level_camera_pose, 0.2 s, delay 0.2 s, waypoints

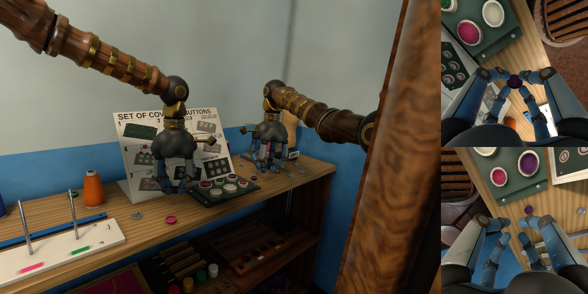R 191 322 830, -1 100 -1, 48 1 88, 32, tips 0 -26 179, 25 0 179, 0 25 179, -25 0 179. L -124 324 640, 0 100 -1, 79 -1 -62, 34, tips 0 27 179, 26 0 179, -1 -27 179, -27 1 178. Base. Camera 392, 1 29 96, 100 -4 0
R548581458499600499548501588032t500500500i500500500m500500500r500500500 L469581410500600499579499438034t500500500i500500500m500500500r500500500 B500500500

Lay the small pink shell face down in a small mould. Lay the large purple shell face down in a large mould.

R567581470500600500555500583032r501500500 L491581421500600500591500458019t500497499i496500499m500504499r504499499
